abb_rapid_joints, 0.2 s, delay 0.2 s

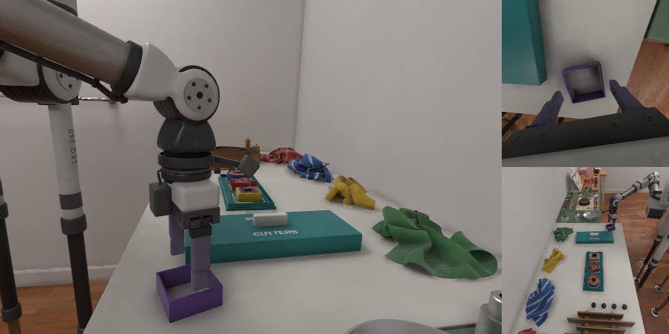R joints 81 106 -103 135 -88 70 8, 565 -93 59, 0 0 -100, 69 -72 0, 85. Torso joints 636. Base. Camera 727 -426 272, -22 95 -21, 97 23 4
MoveAbsJ [80.8,105.6,-103.3,135.2,-88.1,69.6,8.5], vmax, fine, tool0;
g_MoveTo 85.3;
Set_torso [636.4];
Set_base [0.0,0.0,0.0];

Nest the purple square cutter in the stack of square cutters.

MoveAbsJ [79.3,103.6,-107.3,134.5,-92.3,68.2,9.8], vmax, fine, tool0;
Set_base [0.1,0.3,0.0];
